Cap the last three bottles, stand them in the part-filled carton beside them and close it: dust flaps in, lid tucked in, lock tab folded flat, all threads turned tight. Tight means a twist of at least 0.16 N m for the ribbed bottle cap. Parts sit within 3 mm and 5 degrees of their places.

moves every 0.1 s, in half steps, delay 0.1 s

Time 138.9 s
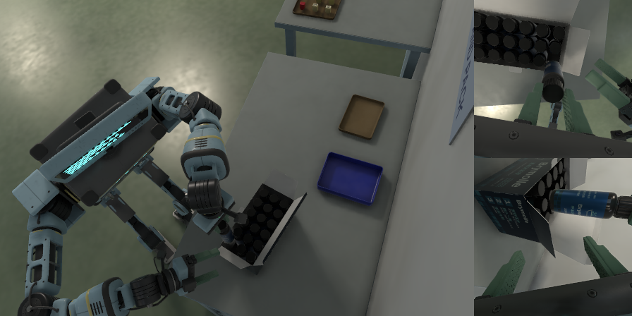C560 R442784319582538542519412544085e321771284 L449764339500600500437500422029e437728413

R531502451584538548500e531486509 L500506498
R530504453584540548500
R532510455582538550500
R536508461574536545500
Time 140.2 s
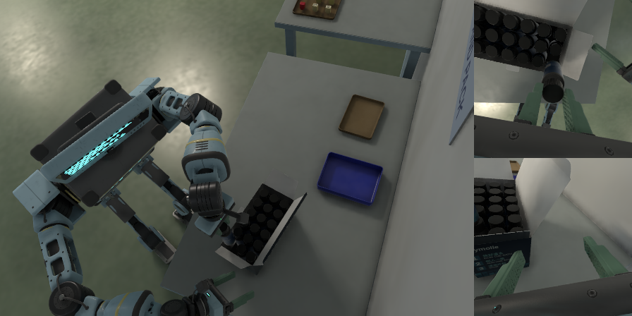C560 R461790305577543547563460433085e342771291 L449767339500600500444500417029e437729413

L500502500
L500506500
L500512500
L500518500502498500500
L500520500
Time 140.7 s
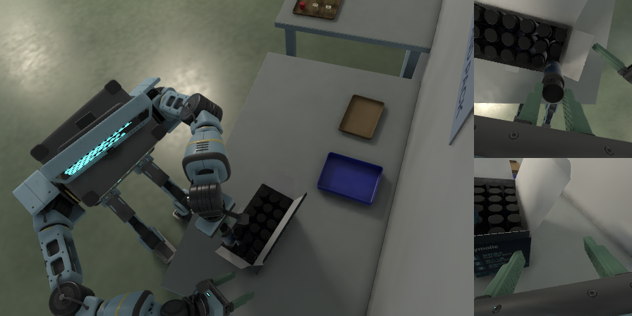C560 R461790305577543547563460433085e342771291 L449768339500600500444500417029e438730413

L500520500
L502520500
L500522500
L500520500
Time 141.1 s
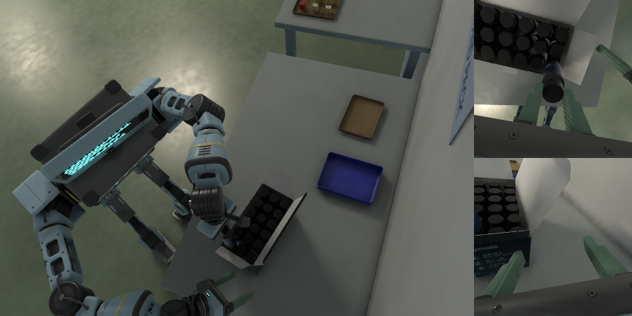C560 R461790305577543547563460433085e342771291 L449772339500600501445501417029e439731413

L500520502502500500500
L500520502502500502500
L498520500
L498522500
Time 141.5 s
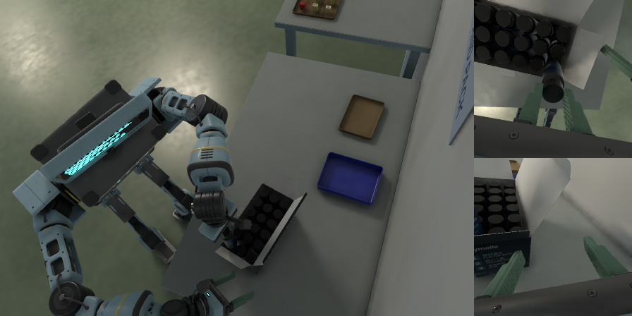C560 R461790305577543547563460433085e342771291 L449777339499600502445501417029e441733414

L498524502
L500528502
L500534502
L500544502498500500500
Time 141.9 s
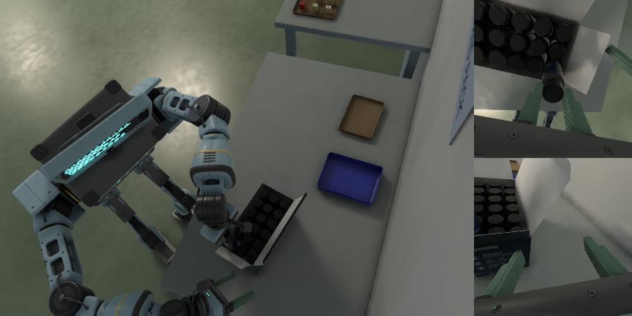C560 R461790305577543547563460433085e342771291 L449783339499600501445501417029e443735415

L502550502
L502550502496500502500
L502548502
L502536502
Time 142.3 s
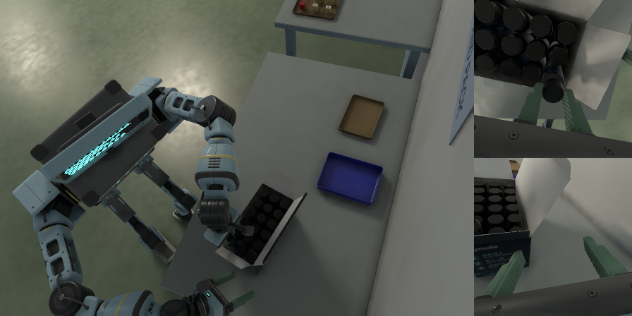C560 R461790305577543547563460433085e342771291 L449792339499600500445500417029e447738417

L500522500498500500500
L500510500
hold
hold
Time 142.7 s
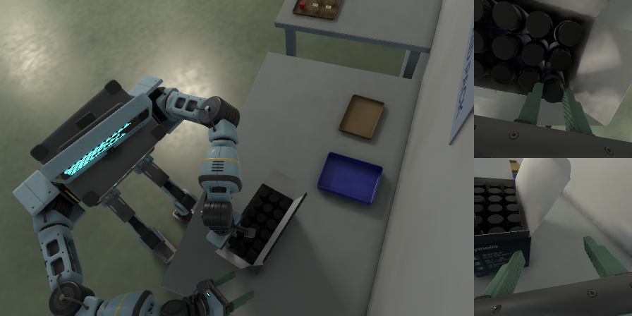C560 R461790305577543547563460433085e342771291 L449799340499600498445498417029e449740417

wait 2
L500500500
L500504500
L500508500
L502508500
L502508500
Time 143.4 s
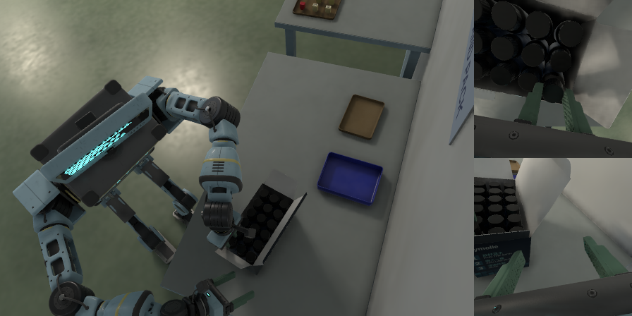C560 R461790305577543547563460433085e342771291 L449800340499600498445498417029e449741417

L500510500
L500510500
L500510500
L500510500
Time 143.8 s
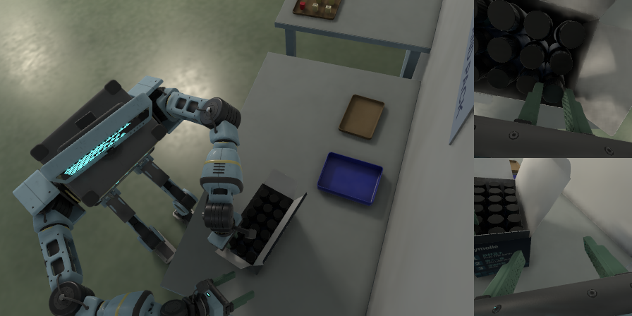C560 R461790305577543547563460433085e342771291 L449803340499600498445498417029e450742417

L500510500e498498498
L500500500
hold
hold
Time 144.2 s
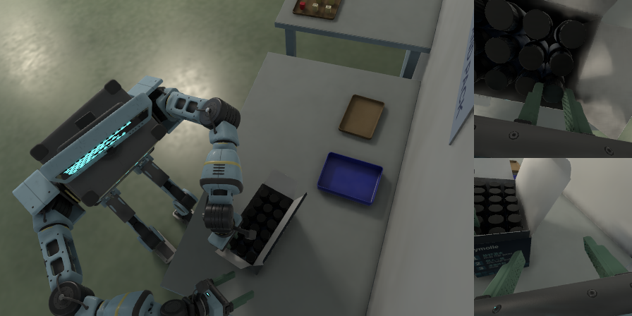C560 R460790305577543547563460433085e342771291 L449804340499600498445498417029e449741417

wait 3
L500498500
L500498500500502500510
L500498500500502500504
hold
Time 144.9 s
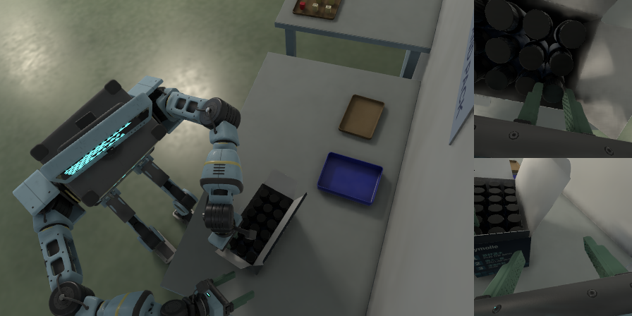C560 R461790305577543547563460433085e342771291 L449803340499600499444498417036e449741417

hold
hold
L500492500
R500498500498500500511 L498480502
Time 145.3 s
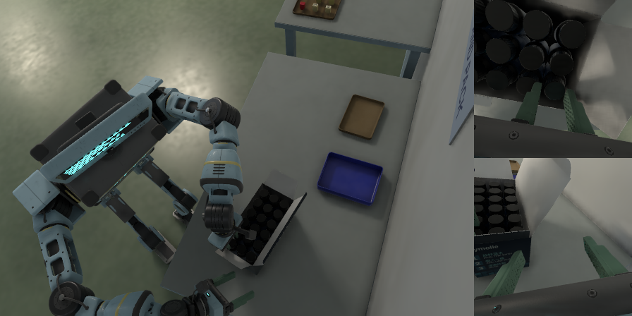C560 R461790305577543547563460433085e342771291 L449803340499600499444498417033e449741417

R500494500486496501500 L493460507
R498488500468490501500 L488446517496502500500
R497478506444478503500 L482450541488512499500
R499474510425468505500 L480464564482520500467e542484594
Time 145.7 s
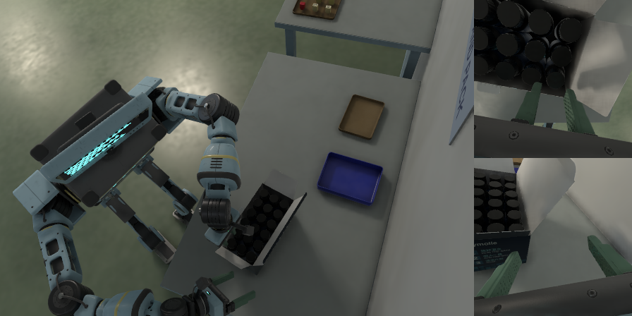C560 R460788304576548544565453440096e343768292 L448795341499600497444497418033e449737420

R500480520419462509500 L482484585476528500500e562516618
R497490528421458513500 L488500593472532497500e566542633
R497494534422452517500 L501506597468534495500e559560644
R497496538422444523500 L519506600465538493500
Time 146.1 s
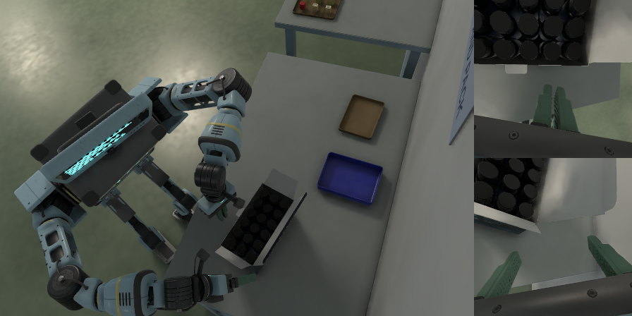C560 R460785308564571530576436487096e349754299 L444791356498598483431486429006e460739445

R498498544425438529500e561450576 L539508602465538489500
R498498546428434536500e564458588 L553510601465536487500
R497502538441438535500 L562508596463536485500
R497510530455448532500 L566506592463534483500
